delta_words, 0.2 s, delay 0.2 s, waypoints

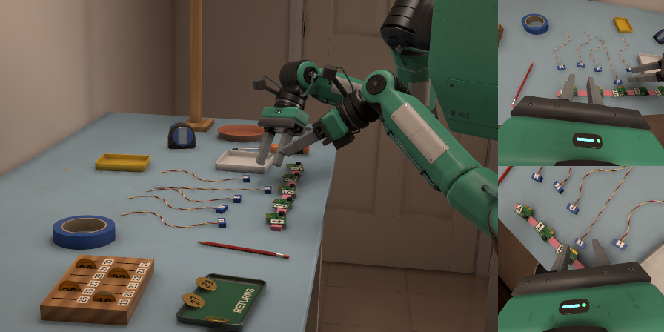R 57 450 1647, -31 84 -45, -65 15 74, 44. L 94 366 1435, -78 57 25, 31 0 95, 24. Camera 1338, 1 27 96, 100 -3 0

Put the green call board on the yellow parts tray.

R right 12 down 2 away 4 tipnear 4 ccw 7 tipleft 5 L right 0 tipaway 0
